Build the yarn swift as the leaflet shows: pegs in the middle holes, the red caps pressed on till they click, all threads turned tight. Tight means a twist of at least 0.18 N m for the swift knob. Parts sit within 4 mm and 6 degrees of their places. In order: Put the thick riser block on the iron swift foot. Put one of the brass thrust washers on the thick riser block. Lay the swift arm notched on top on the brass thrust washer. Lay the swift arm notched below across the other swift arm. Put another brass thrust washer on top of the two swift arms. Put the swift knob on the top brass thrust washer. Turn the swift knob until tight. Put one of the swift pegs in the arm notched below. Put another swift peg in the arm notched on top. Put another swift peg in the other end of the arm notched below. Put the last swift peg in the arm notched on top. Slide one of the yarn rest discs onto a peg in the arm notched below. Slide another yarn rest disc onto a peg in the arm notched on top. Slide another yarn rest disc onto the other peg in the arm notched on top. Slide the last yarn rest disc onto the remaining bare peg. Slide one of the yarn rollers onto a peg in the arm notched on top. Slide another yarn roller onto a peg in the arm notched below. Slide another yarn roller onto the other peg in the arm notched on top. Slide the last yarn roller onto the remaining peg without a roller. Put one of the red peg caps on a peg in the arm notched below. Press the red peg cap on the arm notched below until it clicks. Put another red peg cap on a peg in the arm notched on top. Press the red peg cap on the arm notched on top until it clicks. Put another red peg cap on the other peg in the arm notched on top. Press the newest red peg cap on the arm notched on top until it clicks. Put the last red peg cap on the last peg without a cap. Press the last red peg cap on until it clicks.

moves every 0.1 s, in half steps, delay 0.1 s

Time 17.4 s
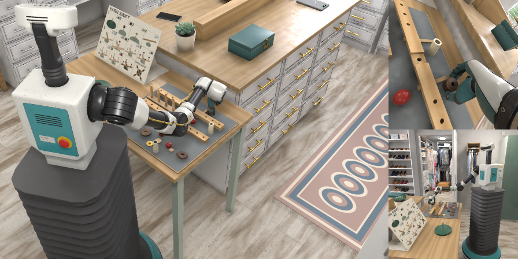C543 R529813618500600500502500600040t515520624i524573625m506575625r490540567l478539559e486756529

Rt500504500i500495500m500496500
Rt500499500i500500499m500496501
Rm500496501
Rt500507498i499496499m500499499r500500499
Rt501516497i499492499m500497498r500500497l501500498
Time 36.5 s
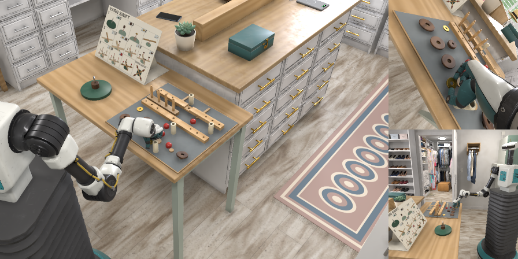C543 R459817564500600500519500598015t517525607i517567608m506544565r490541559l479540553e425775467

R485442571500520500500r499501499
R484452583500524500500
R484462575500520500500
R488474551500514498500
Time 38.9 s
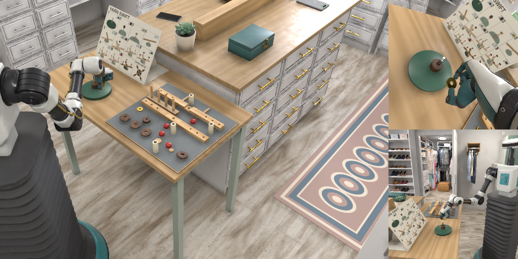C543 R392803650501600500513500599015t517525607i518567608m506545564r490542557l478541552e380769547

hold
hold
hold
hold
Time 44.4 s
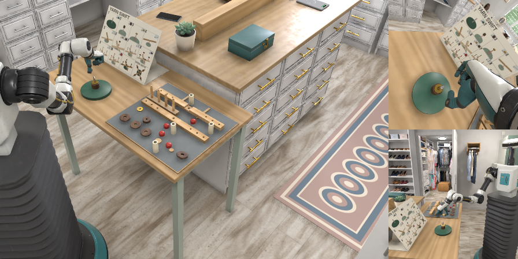C543 R382787663500600500519499598025t516519607i516575608m506544574r490540566l478539560e370760562

R510492503
hold
hold
hold
hold
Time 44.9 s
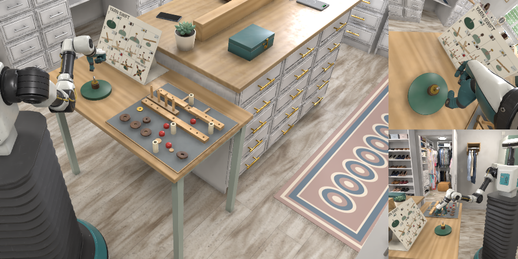C543 R384785664500600500519500598025t516519607i516575608m506544574r490540566l478539560e371758563

R498496498
Rt501499504i500503506m500500504
Rt503491512i501513514m499505522
Rt502480516i503523516m498528543
Rt497473512i505524510m499551544
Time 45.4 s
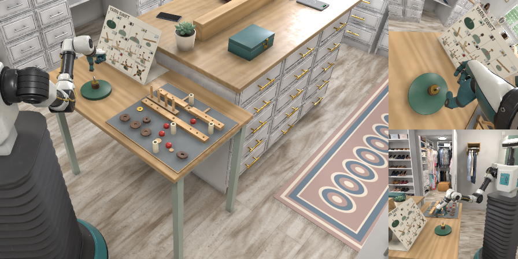C543 R384785664500600500519500598036t518514615i516584619m506545589r490540566l478539560e371758563

Rt498479505i505513503m499552527
Rt498488500i505504500m502537508
Ri503503499m502518500
R498496498
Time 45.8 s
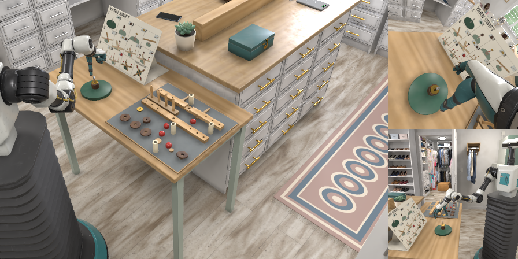C543 R384785664500600500519500598096t516489623i523603625m505602626r490540566l478539560e371758563

hold
B500499498
B502495490
B504489477
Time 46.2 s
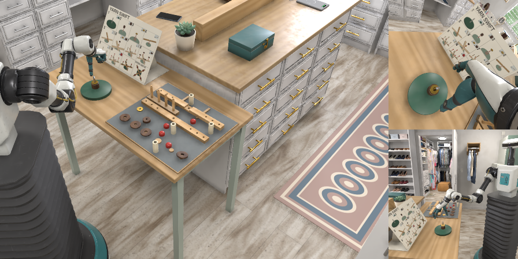C543 R385785663500600500519500598096t516488623i524606624m506606625r490540566l478539560e372758563

B506482463
B507475450
B508470440
B509466432
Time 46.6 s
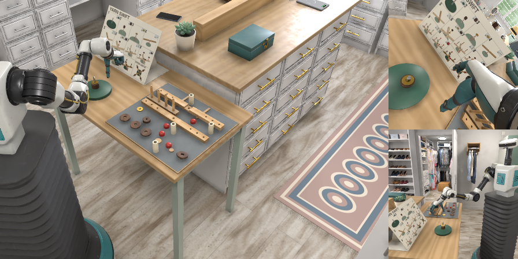C543 R412785659500600500531500595096t516488623i524606624m506606625r490540566l478539560e385758561

B509464427
B509463426
B510464427
B509467433
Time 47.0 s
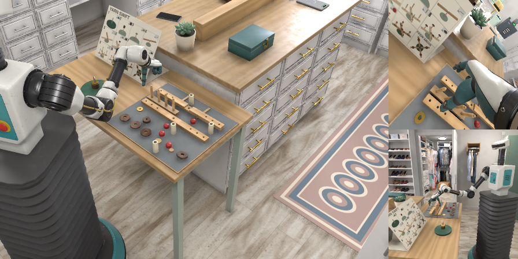C543 R460786641500600500551500586096t516488623i524606624m506606625r490540566l478539560e411759552

B508471441
B507476451
B505482464
B503489478
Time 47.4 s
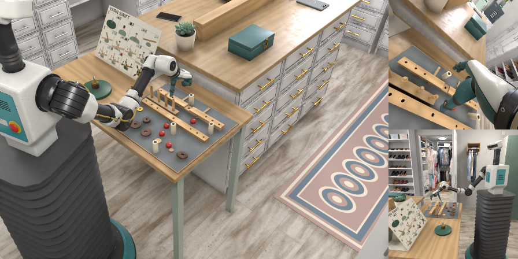C543 R493786621500600500564500577096t516488623i524606624m506606625r490540566l478539560e431759541

hold
hold
hold
hold
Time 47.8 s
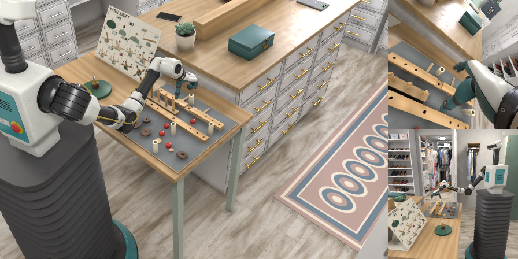C543 R497785618500600500566500575096t516488623i524606624m506606625r490540566l478539560e435759538

hold
hold
hold
hold
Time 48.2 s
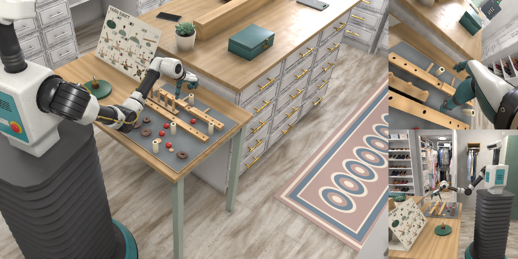C543 R498786617500600500566500575096t516488623i524606624m506606625r490540566l478539560e436758538

hold
hold
hold
R514514499t499513501i500488501m500491500
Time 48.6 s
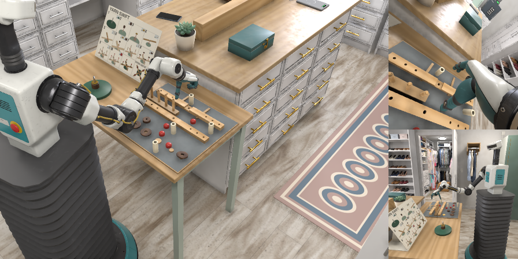C543 R498785618500600500566500575096t516488623i524606624m506606625r490540566l478539560e435758538

R530530500t499516501i500484501m500487500
R542546501t500515501i500486501m500487501
R542548501500498500500t500512500i500488500m500487500
R528544500t500513500i500487500m500488500
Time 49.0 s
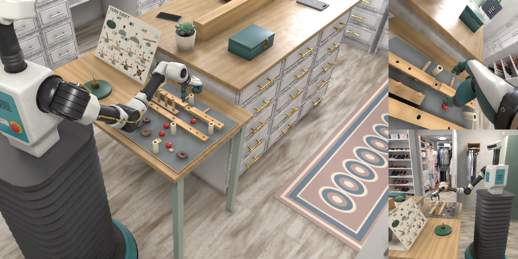C543 R504793618500600500566500575072t515504624i524590625m506593625r490540566l478539560e439757538

R512530499t500512500i500488500m500488500
R500516498t500504500i500495500m500490500
Rt500503500i500497500m500495500
Ri500498500m500499500
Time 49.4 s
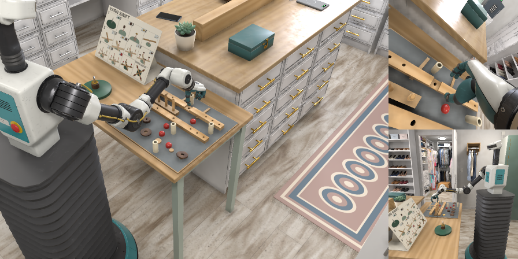C543 R507799618500600500566500576048t515515625i524578625m506579625r490540566l478539560e442756537

Rt501513498i499492499m500495499r500501498l500500498
Rt500504500i500497500m500497500r500501500l501500500
Rt500499500i500502500m500499500r500500501
R496496500
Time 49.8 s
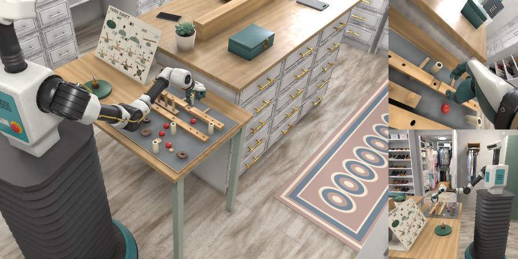C543 R507799618500600500566500576036t515522624i523572625m506575625r490541565l479539559e442756537

hold
hold
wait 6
R498518498
R498542498
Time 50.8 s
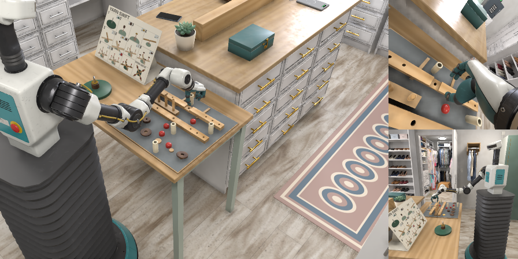C543 R507799618500600500566500576043t515518624i523577625m506576625r490540566l479539559e441756537

R498556496
R498554498
R498544498
R496530500
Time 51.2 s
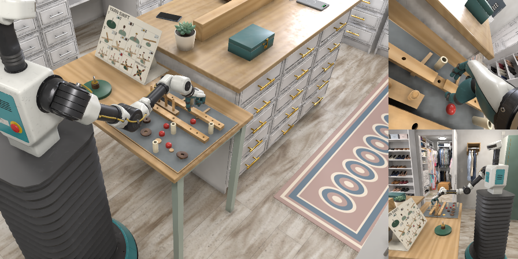C543 R507810618500600500566500576043t515518624i523577625m506576625r490540566l479539559e441756537

R496512500
hold
R498496498
hold
hold
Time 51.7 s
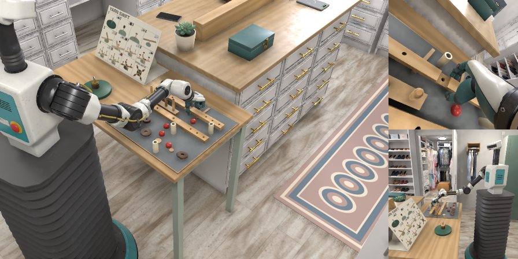C543 R507814618500600500566500575043t515518624i523577625m506576625r490540566l479539559e441756538

Rt500505500i500495500m500495500
hold
Rm500495500
Rt500504500i500495500m500495500
Rm500495500
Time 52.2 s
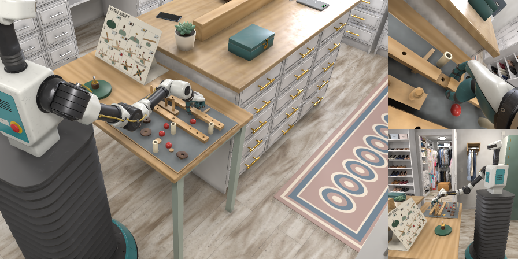C543 R507814618500600500566500575034t515522624i523572625m506572625r490540566l479539559e441756538

Rt500503500i500495500m500495500
Rt500499500i500498500m500501500
Rt501511498i500496499m500495498r500500499l500500499
Rt502523493i499491497m499490496r500500497l500500497
Rt503531489i498486496m499485494
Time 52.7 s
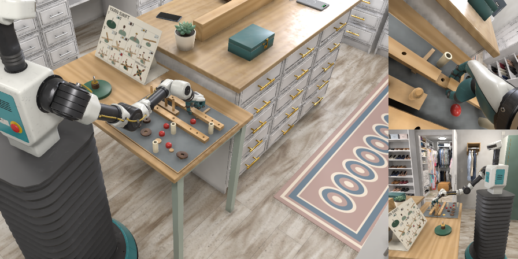C543 R507814618500600500566500575028t515525624i524568625m506568625r490540566l479539559e441756538

Ri498486496r500500497
Ri498485495m500485494r500500497l501501498
Rl501501498
Rr500500497l501501498
Rr500500497l500500498
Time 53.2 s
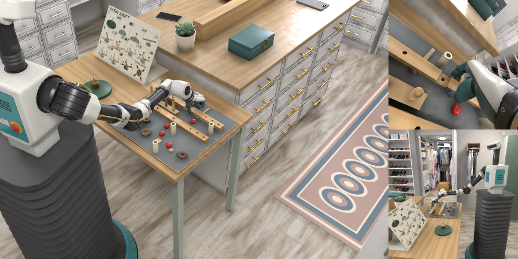C543 R507814618500600500566500575026t515526624i523568625m507567625r490540561l479540555e441756538

R498492500
R498474500r500501497l500500498
R496450500
R494426500
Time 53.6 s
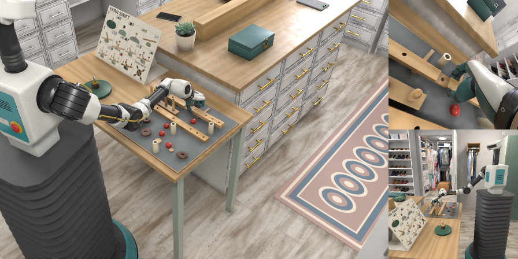C543 R507812618500600500566500575026t515526624i523568625m507567625r490540558l479540553e441756538

R490414503500496500500r500501499l500501499
R479406514502490500500
R462410525502482502500
R445430536500474504500i499485496r499501499l500501499
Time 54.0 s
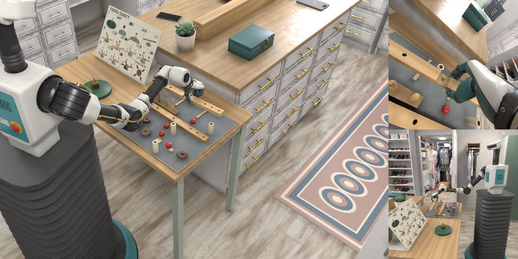C543 R504795620500600501562499578026t515526624i523567625m507567625r490541557l478541552e441756538

R431452545500468504500
R426466552500464504500
R424472552502464504500
R426474550502466504500
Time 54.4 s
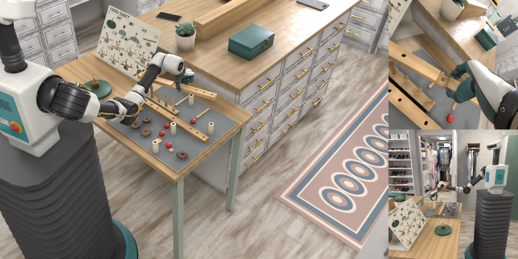C543 R491786629498600501542500591026t515526624i524567625m507567625r490542556l478542551e437753543

R431478545502468504500
R447480536502474502500
R462486525500482502500
R479490512500490502500
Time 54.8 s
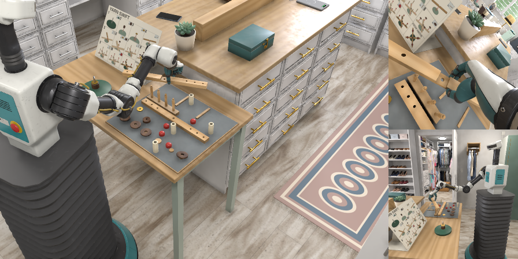C543 R478783638496600501523500597026t515526624i524567625m507567625r490542556l478542551e433749549

R490492505
hold
hold
B499503503
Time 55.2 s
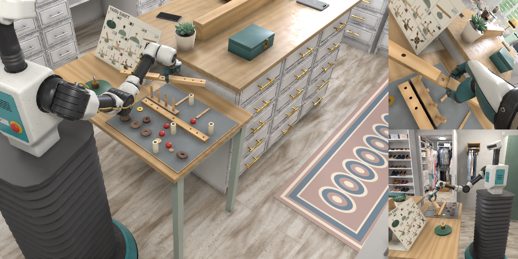C543 R477782639495600501520500598026t515526624i524567625m507567625r490542556l478542551e433748550

B495510511
B489520523
B483530534
B479538542
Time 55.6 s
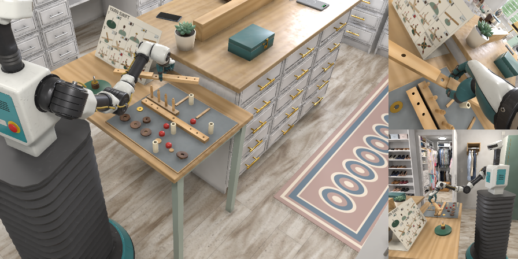C543 R465782644494600501515500599026t515526624i524567625m507567625r490542556l478542551e426748552

B477542548
B476543550
B477541547
B480536541
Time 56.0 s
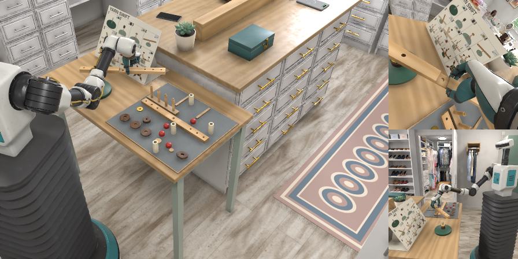C543 R422782655495600500501500600026t515526624i524567625m507567625r490542556l478542551e399748558

B485528532
B490518521
hold
hold
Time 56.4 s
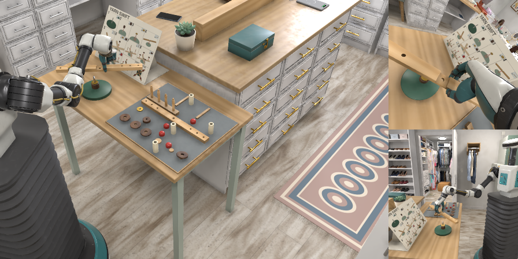C543 R397782658495600499493500600026t515526624i524567625m507567625r490542556l478542551e381748561

hold
hold
hold
hold
